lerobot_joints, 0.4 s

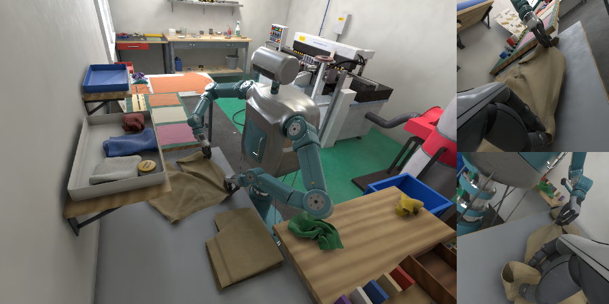R joints 61 64 -85 111 109 -49 -73, 342 -197 29, -2 10 -99, -17 98 11, 22, tips 16 34 124, 21 82 125, 4 61 125. L joints 37 65 -71 137 31 -42 24, 320 141 42, 6 -8 -99, -57 81 -10, 0, tips 16 -32 123, 21 -42 123, 5 -42 123. Torso joints 308. Base. Camera 678 831 860, -35 -73 -59, -92 38 7
{"right_j1.pos": 61.1, "right_j2.pos": 64.1, "right_j3.pos": -84.8, "right_j4.pos": 110.8, "right_j5.pos": 108.7, "right_j6.pos": -48.6, "right_j7.pos": -72.9, "right_grip.pos": 23, "right_thumb_x.pos": 15.5, "right_thumb_y.pos": 34.4, "right_thumb_z.pos": 123.6, "right_index_x.pos": 21.0, "right_index_y.pos": 82.4, "right_index_z.pos": 125.2, "right_middle_x.pos": 4.4, "right_middle_y.pos": 61.3, "right_middle_z.pos": 125.0, "left_j1.pos": 37.1, "left_j2.pos": 64.8, "left_j3.pos": -70.8, "left_j4.pos": 136.9, "left_j5.pos": 31.3, "left_j6.pos": -42.1, "left_j7.pos": 23.5, "left_grip.pos": 0, "left_thumb_x.pos": 15.7, "left_thumb_y.pos": -31.9, "left_thumb_z.pos": 123.2, "left_index_x.pos": 20.6, "left_index_y.pos": -42.3, "left_index_z.pos": 122.7, "left_middle_x.pos": 5.0, "left_middle_y.pos": -41.8, "left_middle_z.pos": 122.9, "t1.pos": 307.7, "forward.pos": 0.0, "left.pos": 0.0, "turn_left.pos": 0.0}

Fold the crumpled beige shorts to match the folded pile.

{"right_j1.pos": 61.8, "right_j2.pos": 65.5, "right_j3.pos": -84.1, "right_j4.pos": 112.1, "right_j5.pos": 109.3, "right_j6.pos": -49.6, "right_j7.pos": -72.5, "right_grip.pos": 12, "right_thumb_x.pos": 15.6, "right_thumb_y.pos": 38.1, "right_thumb_z.pos": 124.3, "right_index_x.pos": 21.0, "right_index_y.pos": 73.4, "right_index_z.pos": 125.2, "right_middle_x.pos": 4.4, "right_middle_y.pos": 53.5, "right_middle_z.pos": 125.2, "left_j1.pos": 37.1, "left_j2.pos": 64.9, "left_j3.pos": -70.8, "left_j4.pos": 137.0, "left_j5.pos": 31.3, "left_j6.pos": -42.2, "left_j7.pos": 23.5, "left_grip.pos": 0, "left_thumb_x.pos": 18.4, "left_thumb_y.pos": -58.0, "left_thumb_z.pos": 112.0, "left_index_x.pos": 18.0, "left_index_y.pos": -26.9, "left_index_z.pos": 113.7, "left_middle_x.pos": 4.9, "left_middle_y.pos": -36.3, "left_middle_z.pos": 119.7, "t1.pos": 307.7, "forward.pos": -0.2, "left.pos": 0.0, "turn_left.pos": 0.0}
